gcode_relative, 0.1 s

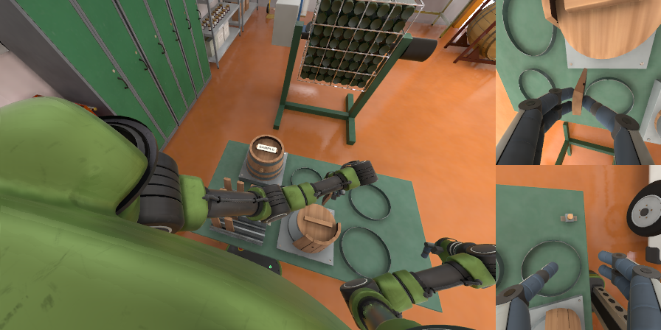R 427 -576 264, -23 -26 -94, -93 -24 30, 59, tips 0 -39 145, 12 37 146, -12 37 146. L 550 -171 254, 13 -25 -96, -8 96 -26, 8, tips 0 12 145, 12 -13 146, -12 -13 147. Base. Camera 93 30 1004, 44 25 -86, 50 -87 0

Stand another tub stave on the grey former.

T1 G91 G1 X0.0 Y0.0 Z0.0 A0.0 B0.0 C0.0 S59.3
T2 G91 G1 X-10.6 Y-19.1 Z-1.2 A-0.6 B1.0 C4.6 S0.0
